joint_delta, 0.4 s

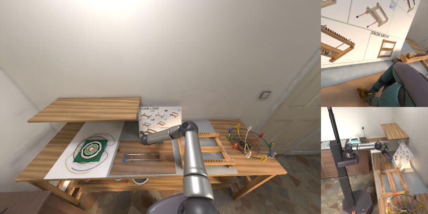R joints 16 88 54 83 61 -83 -44, 611 48 23, 6 -10 -99, 52 -84 12, 0, tips 15 38 124, 17 52 126, 7 44 68, -9 40 60, -21 39 54. Torso joints 849. Base. Camera 29 138 889, 78 -15 -60, -19 -98 0

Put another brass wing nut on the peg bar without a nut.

R535447531567532462505501t500507498i501493497m500500496r499501499l500501498 T499 B500500500
